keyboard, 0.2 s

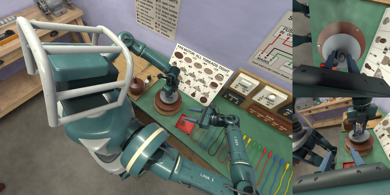R 217 716 322, -74 50 45, 52 0 86, 55. L 132 790 504, 0 100 0, 72 0 69, 35. Base. Camera 928, -3 85 52, 100 3 0

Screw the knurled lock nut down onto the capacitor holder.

L> q1
